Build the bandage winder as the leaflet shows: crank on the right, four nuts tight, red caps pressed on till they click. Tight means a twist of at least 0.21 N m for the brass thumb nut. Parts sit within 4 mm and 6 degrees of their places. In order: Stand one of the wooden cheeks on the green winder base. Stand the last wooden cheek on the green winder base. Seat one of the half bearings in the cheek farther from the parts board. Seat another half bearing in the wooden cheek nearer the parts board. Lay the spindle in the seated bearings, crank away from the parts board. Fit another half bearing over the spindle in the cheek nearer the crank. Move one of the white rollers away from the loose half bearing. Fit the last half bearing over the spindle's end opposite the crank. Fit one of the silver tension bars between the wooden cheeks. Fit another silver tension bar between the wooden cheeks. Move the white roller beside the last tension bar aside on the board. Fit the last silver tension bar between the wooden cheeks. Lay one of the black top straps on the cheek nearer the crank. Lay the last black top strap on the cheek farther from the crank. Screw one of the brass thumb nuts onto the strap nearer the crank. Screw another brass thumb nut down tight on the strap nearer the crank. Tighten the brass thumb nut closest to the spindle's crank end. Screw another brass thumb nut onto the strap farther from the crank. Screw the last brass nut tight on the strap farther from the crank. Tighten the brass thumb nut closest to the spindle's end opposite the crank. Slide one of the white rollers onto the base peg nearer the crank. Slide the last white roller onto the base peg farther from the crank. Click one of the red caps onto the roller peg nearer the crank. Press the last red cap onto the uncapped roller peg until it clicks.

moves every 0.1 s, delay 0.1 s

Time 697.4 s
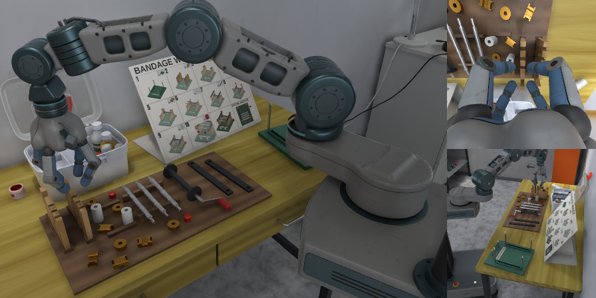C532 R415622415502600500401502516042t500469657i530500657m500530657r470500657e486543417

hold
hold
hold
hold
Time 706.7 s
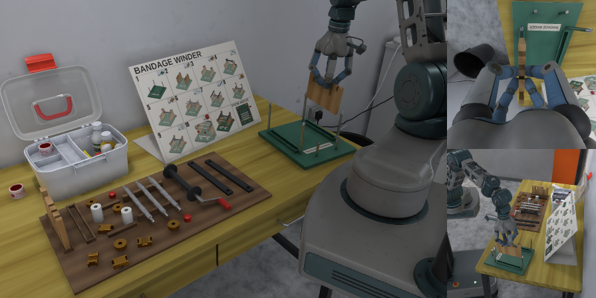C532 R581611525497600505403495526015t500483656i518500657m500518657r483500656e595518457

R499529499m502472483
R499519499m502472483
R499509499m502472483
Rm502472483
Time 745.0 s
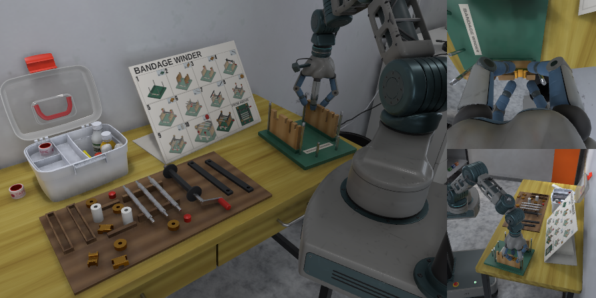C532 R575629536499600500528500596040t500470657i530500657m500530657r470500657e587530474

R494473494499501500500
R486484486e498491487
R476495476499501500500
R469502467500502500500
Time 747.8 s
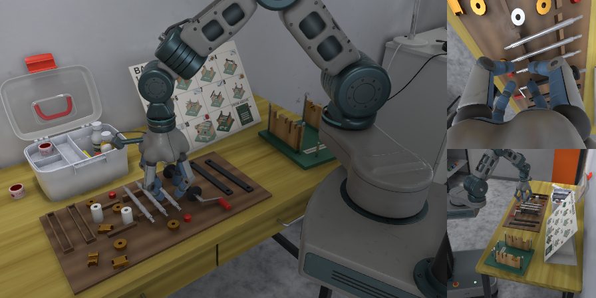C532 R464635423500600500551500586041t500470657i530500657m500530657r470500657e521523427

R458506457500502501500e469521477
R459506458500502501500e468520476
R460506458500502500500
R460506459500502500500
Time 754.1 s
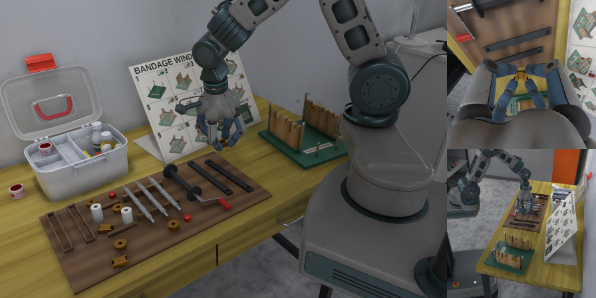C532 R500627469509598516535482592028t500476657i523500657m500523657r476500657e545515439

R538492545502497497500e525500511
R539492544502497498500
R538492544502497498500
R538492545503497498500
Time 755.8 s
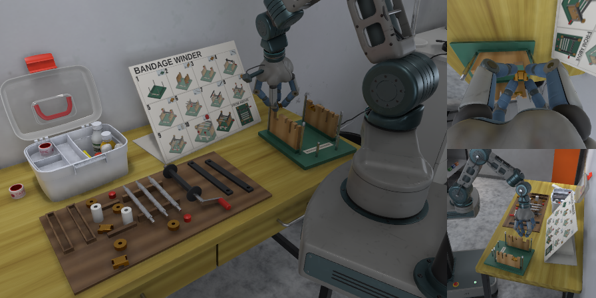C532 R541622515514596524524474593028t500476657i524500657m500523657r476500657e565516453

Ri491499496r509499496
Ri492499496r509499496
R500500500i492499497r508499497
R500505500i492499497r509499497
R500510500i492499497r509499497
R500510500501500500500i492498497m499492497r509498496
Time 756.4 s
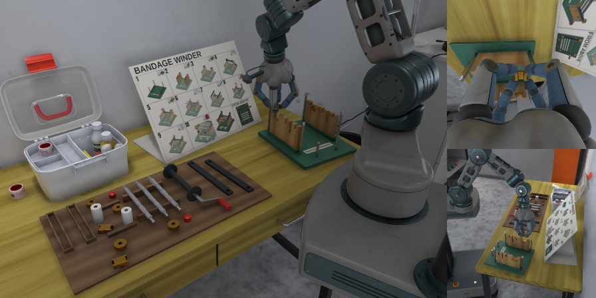C532 R541623515514596523524474593028t500476657i524500657m500523657r476500657e565516454

R500507500i492498497m499492497r509498496
R501504501i492498497m499492497r509498496
R501503501i492498497r509498496
R502502501i492498497m499491496r509498496
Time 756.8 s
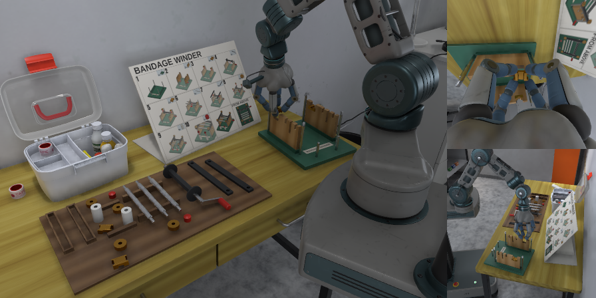C532 R541626516514596524524473593028t500476657i524500657m500523657r476500657e564517455

R503502501i492498497m499491496r509498496
R503502501i492498497r509498496
R502501501i492498496r509498496
R502500500i492498497r509498496
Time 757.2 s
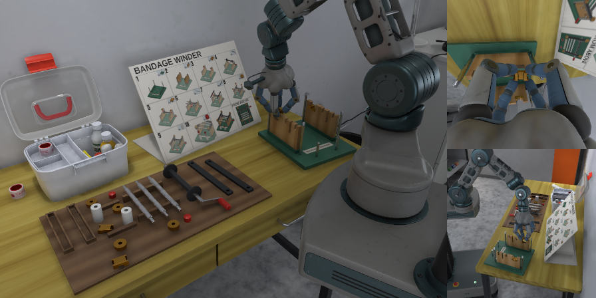C532 R542627516514596524524473593028t500476657i524500657m500523657r476500657e564518456

R502500499i492498497r509498496
R501501499498500499500i492498497r509498496
R500501500495501497500i492498497r509498496
R499502501493502496500i492498496r509498496
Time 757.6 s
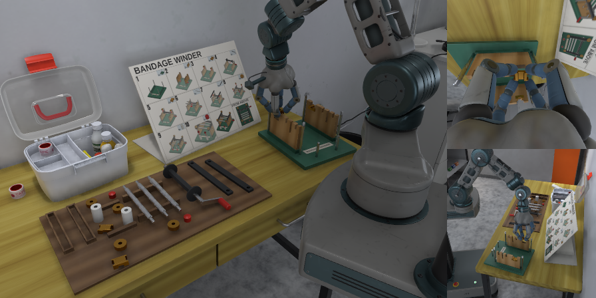C532 R542627516515596522524474594028t500476657i524500657m500523657r477500657e564518456

R499502502493502496500i492498497m499492497r509498496
R500501502494501498500i492498497r509498496
R500501501496501500500i492498497r509498496
R500500501498501500500i492498497r509498496
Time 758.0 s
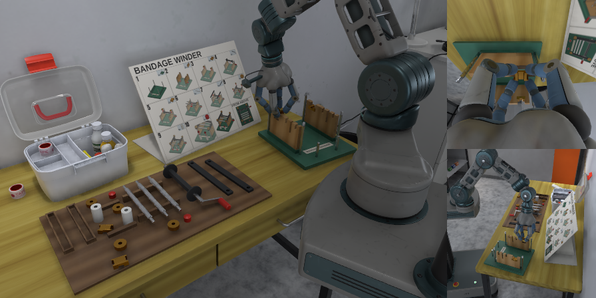C532 R542628517519597513525482595028t500476657i524500657m500524657r476500657e560520460

R500500500i492498497r509498496
Ri492498497r509498496
Ri492498497r509498496
Ri492498497r509498496
R500500500i492498497r509498496
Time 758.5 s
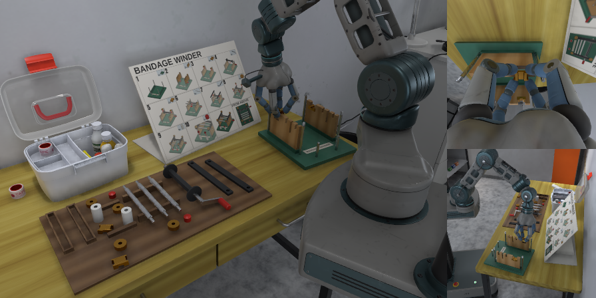C532 R542628517519597512526484595028t500476657i524500657m500524657r476500657e560521461

R500501500499500501500i492498497r509498496
R500502501498500504500i492498497r509498496
R501504501497500506500i492498497r509498496
R501505501496500507500i492498497r509498496e515504505
R501506500495500508500i492498497r509498496
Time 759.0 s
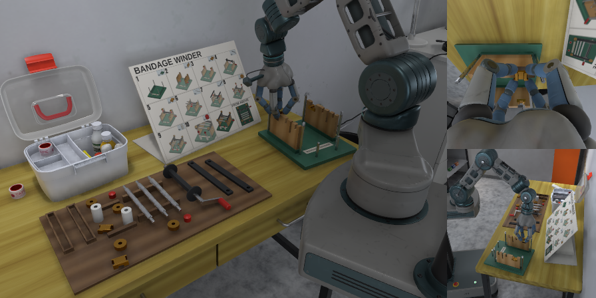C532 R542629517515599509527487596028t500476657i524500657m500524657r476500657e562521462

R502506501495500508500i492498497r509498496
R501506501496499507500i492498497r509498496
R500505500497499506500i492498497r509498496
R501504500498500504500i492498497r509498496
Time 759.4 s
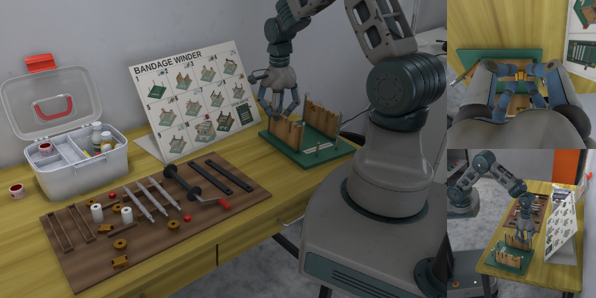C532 R542632517504600502527496596028t500476657i524500657m500524657r476500657e568523465

R501503501499500503500i492498497r509498496
Ri492498497r509498496
Ri492498497r509498496
Ri492498496r509498496
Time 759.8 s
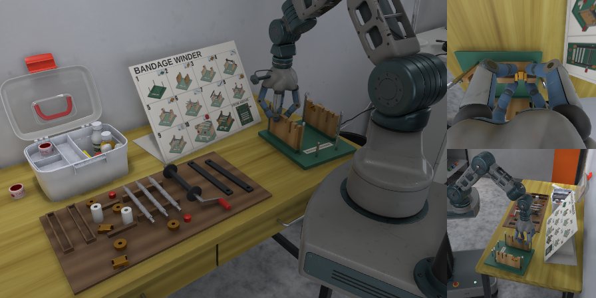C532 R543633517500600501527500596028t500476657i524500657m500524657r476500657e570524466

Ri492498496r509498496
Ri492498497r509498496
Rt500503499i496499499m500495498r505499498
Rt500501500i499500500m500499500r501500500
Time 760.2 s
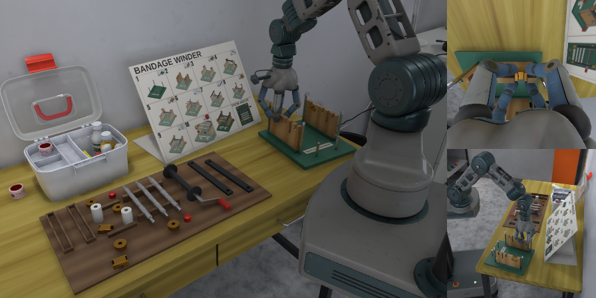C532 R543633517499600501527500596028t500476657i524500657m500524657r476500657e570524466

Rt500498500i502500500m500502500r498500500
Rt500496500i504500500m500504500r496500500
hold
hold
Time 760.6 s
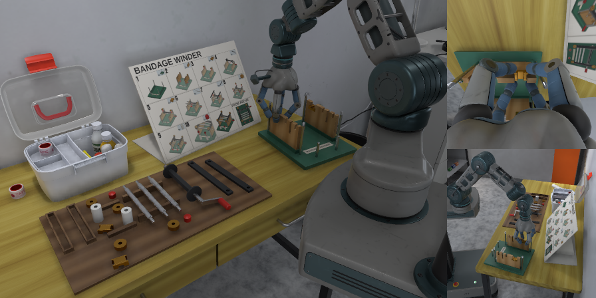C532 R542633517499600501527499596034t500473657i526500657m500526658r473500657e570524466

Rm500502500
Ri501500500r499500500
hold
Rt500499500
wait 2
R500490500t500497500i503500500m500503500r497500500
R500480499500501500500
R498477497500503500500
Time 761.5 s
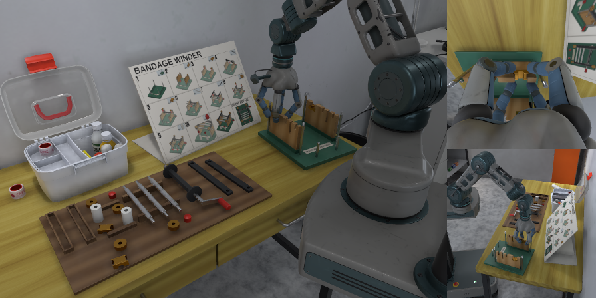C532 R543631517500600501527500596040t500470657i529500657m500529658r471500657e570523465

R495481494499504500500
R486490487499507500500
R478500479500511500500
R467506468500516500500
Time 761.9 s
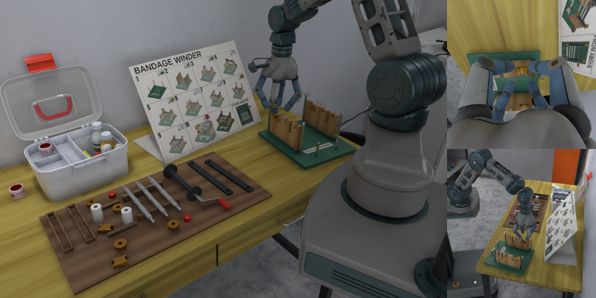C532 R540624514499600500533500594044t500468657i531500658m500532658r468500657e570519461

R460508461500522500500
R457508457500526500500
R456508456500528500500e477499485
R456509456499530500500
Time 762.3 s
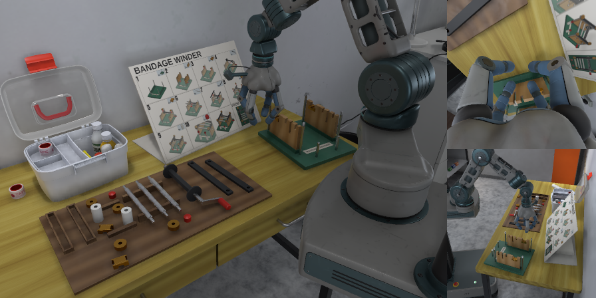C532 R524627498500600501560500580044t500468657i531500658m500532658r468500657e561517456

R456509456499531500500
R455509456499532500500
R456509456500531500500
R457509456500530500500
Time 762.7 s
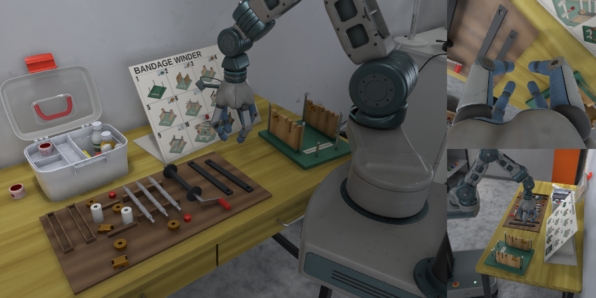C532 R504631480500600500589500545044t500468657i531500658m500532658r468500657e549517450

R456509456500529501500
R456508457500526501500
R460508460500522500500
R469507469500516500500
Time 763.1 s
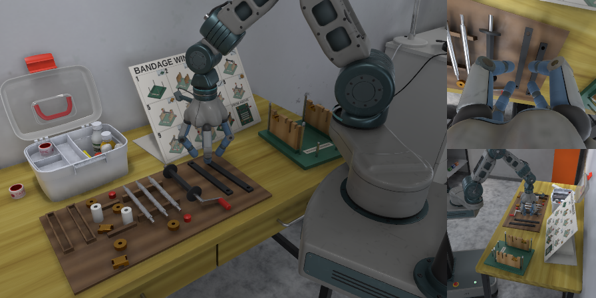C532 R485635461500600500600500504044t500468657i531500658m500532658r468500657e534519443

R478506480500510501500e477500489
R484505485499507501500e472492487
R488508487499504500500e473494488
R493512491e480501493
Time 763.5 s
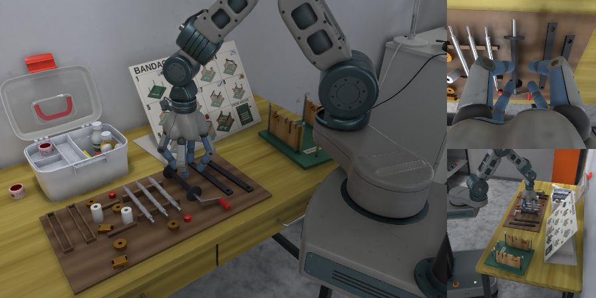C532 R475637451500600500599500486044t500468657i531500658m500532658r468500657e521519438

R499510497
hold
hold
hold
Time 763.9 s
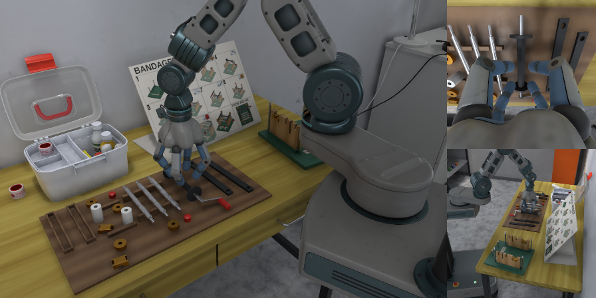C532 R473641448500600499599500484044t500468657i531500658m500532658r468500657e515519436

R500506500
R499512499
R499513498
R500512499
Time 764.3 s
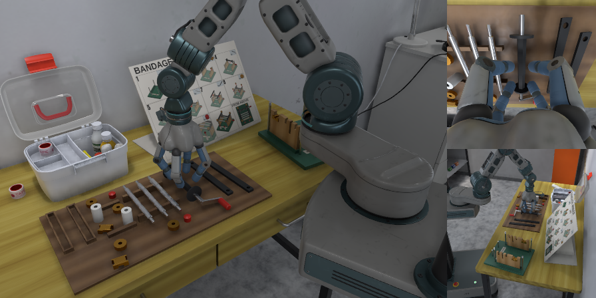C532 R473644448500600500599500485044t500468657i531500658m500532658r468500657e514520436

R500511500
R500510500
R500506500
hold
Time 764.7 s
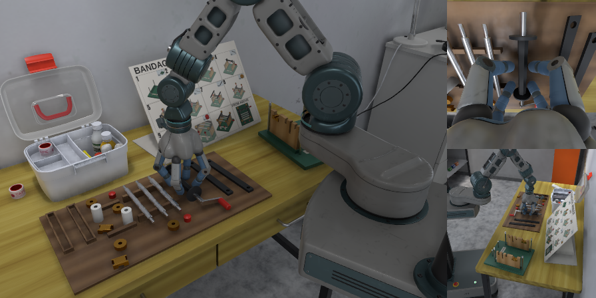C532 R472649448500600500599500485044t500468657i531500658m500532658r468500657e510523437

hold
Rt500504500i495500500m500494500r505500500
hold
Rt500504500i495500500m500494500r505500500
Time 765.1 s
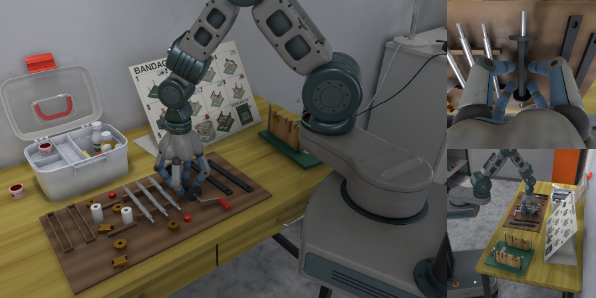C532 R472649448500600500599500485040t500470657i529500658m500529658r470500657e510523437

Rt500504500i495500500m500494500r505500500
Rt500504500i495500500m500494500r505500500
Rt500504500i495500500m500494500r505500500
Rt500504500i495500500m500497499r502500500
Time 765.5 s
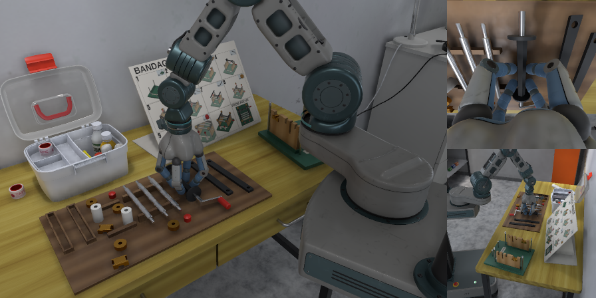C532 R473649448500600500599500485029t500475657i524500658m500523658r476500658e510523437

Rt500505500i499500500m500500499r500500499
Rt500504498i492500496m500490496r509500496
Rt500509495i484500491m500481491r518500491
Rt500513492i477500487m500475487r524500488
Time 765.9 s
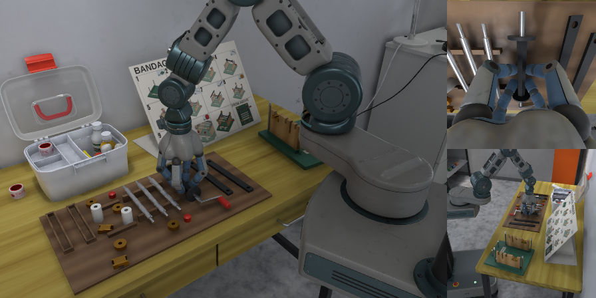C532 R472649448500600500599500485024t500478657i521500657m500521657r477500657e510523437

Ri479500489
Rt500512494m500478488
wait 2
R500494500
R500486500
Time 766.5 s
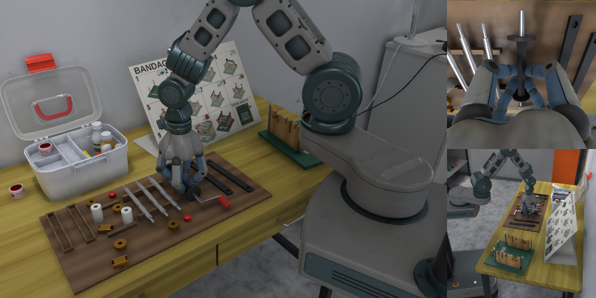C532 R473649448500600500599500485021t500479656i520500656m500519657r479500657e510523437

R500477500501497500500
R500469500501495500500
R501458500500491500500
R503449502500488500500
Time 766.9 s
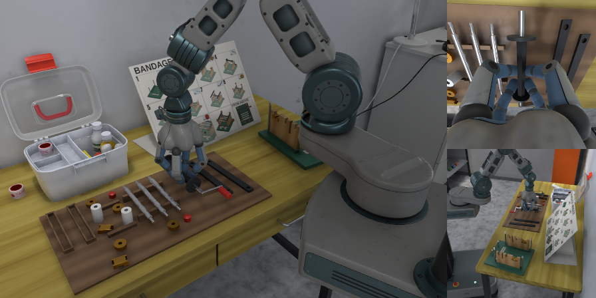C532 R472640448500600501599500488021t500479656i520500656m500519657r479500657e516518435

R512448511500486500500
R522454520499484499500
R533468530499482499500
R541482538500480499500
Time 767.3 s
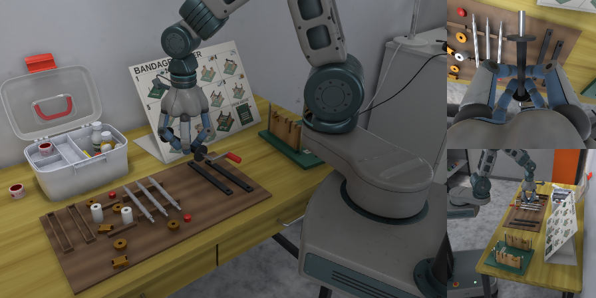C532 R477619452499600500600501509021t500479656i520500656m500519657r479500657e533510433

R545490541500480499500
R545493541500480499500
R545494540500479500500e532499514
R545494540500478500500e531500514
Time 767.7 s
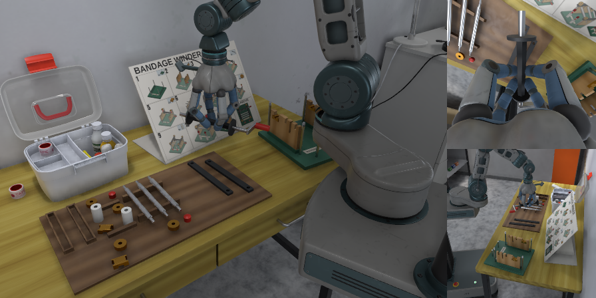C532 R496613469500600500593500538021t500479656i520500656m500519657r479500657e548508437

R545494541500478499500e527501512
R544494541500479499500
R544494540500479500500
R545493541500479500500
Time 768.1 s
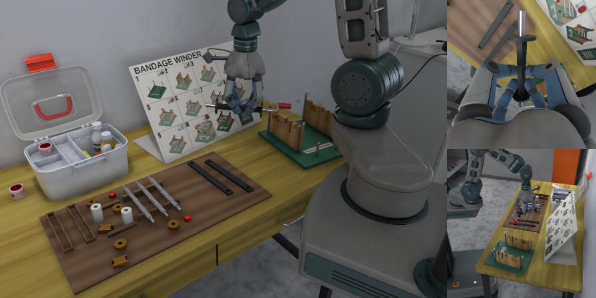C532 R515611486500600500576500565021t500479656i520500656m500519657r479500657e560509443

R545493541501480500500
R544494540501481499500
R545494540500482499500
R545495540500483499500
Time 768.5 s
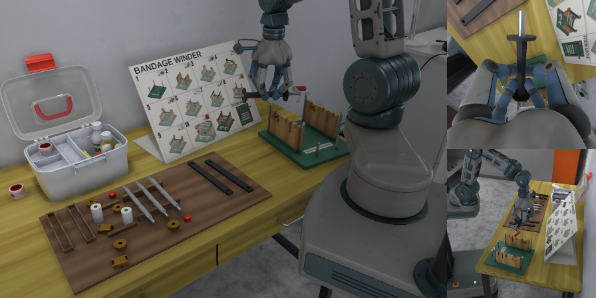C532 R535608503500600500553500585021t500479656i520500656m500519657r479500657e569510448

R544496541501485500500
R543500539501487500500
R536513532500490500500
R526526524500494500500
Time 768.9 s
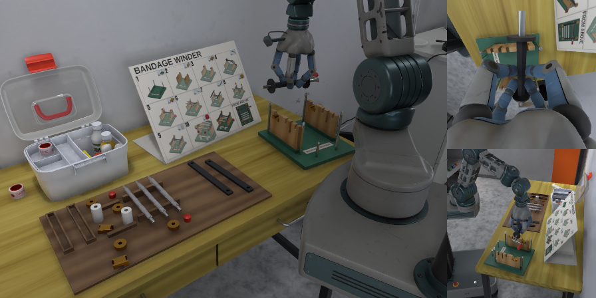C532 R554607520500600500532500595021t500479656i520500656m500519657r479500657e575513457

R514534514t500511495m499478488e505514520
R505535505m499478488e502512515
R501528501i481501490m499478488
R499519500m499478488
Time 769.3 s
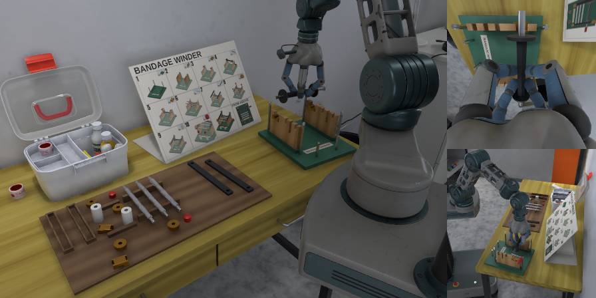C532 R562620527500600499527501596021t500479656i520500656m500519657r479500657e578519467

R499509499m499478488
Rm499478488
Rm498478488
Ri481501490m498478488
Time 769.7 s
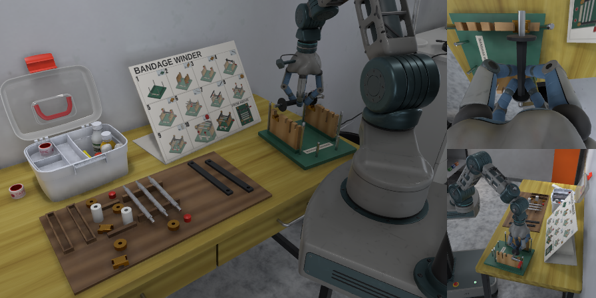C532 R562625527500600500527500596021t500479656i520500656m500519657r479500657e577521469

Ri481501490m498478488r522501489
Ri481501490m498478488r522501489
Ri481501490m498478488
Ri481501490m498478488r522501488
Ri481501490m498478488r522501488
R500500500i481501490m498478488r522501488
R499504500501500498500i481501490m498478488r522501488
R499507500503499497500i481501490m498478488r522501488
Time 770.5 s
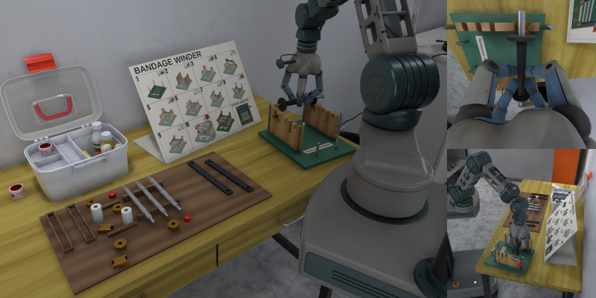C532 R562625527500600500527500596021t500479656i520500656m500519657r479500657e577521468

R498507500502499497500i481501490m498478488r522501488
R500506500501500498500i481501490m498478488r522501488
R500505500i481501490m498478488r522501488
R500504499i481501490m498478488r522501488
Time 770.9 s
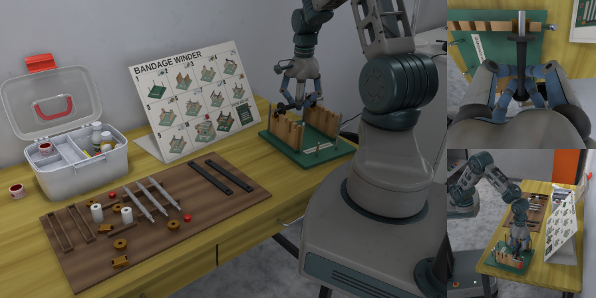C532 R562628528503600502527497596021t500479656i520500656m500519657r479500657e575522469

R500502499i481501490m498478488r522501488
R499501500i481501490m498478488r522501488
Ri481501490m498478488r522501488
Ri481501490m498478487r522501488
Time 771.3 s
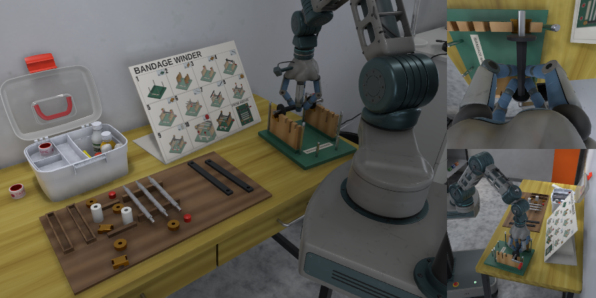C532 R561629527504600502527497596021t500479656i520500656m500519657r479500657e575522469

R501500500i481501490m498478487r522501488
R501504500i481501490m498478487r522501488
R500509500i481501490m498478488r522501488
R499510500i481501490m498478488r522501488
R500507500i481501490m498478488r522501488
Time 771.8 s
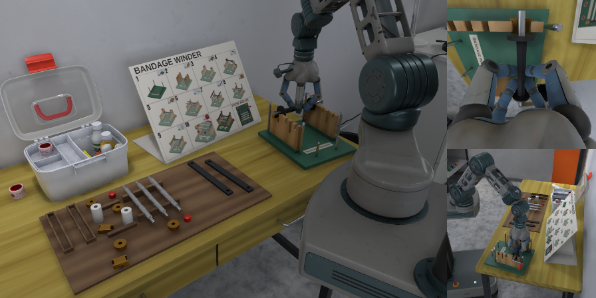C532 R562631527504600502527497596021t500479656i520500656m500519657r479500657e574523470

Ri481501490m498478488r522501488
Rm498478488r522501488
Rm498478488r522501488
Ri481501491m497478488r522501488
Rt500509496i485501493m498482491r518501491
Rt500503499i494500498m499493497r507500497
R499500500t500499500i501500500m500501500r499500500
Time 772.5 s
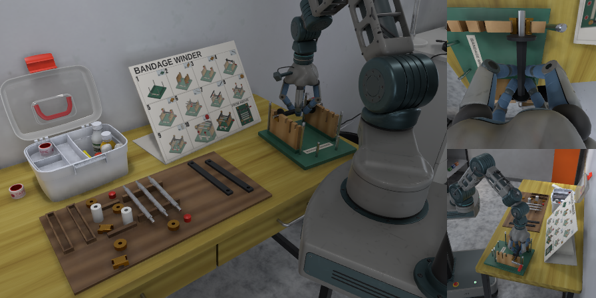C532 R562633527504600502527497596021t500479656i520500656m500519657r479500657e574524471

Rt500497500i503500500m500503500r497500500
Rt500495500i505500500m500504500r495500500
R500500500t500492501i508500500m500510500r493500500
Rt500492501i508500500m500510499r493500500
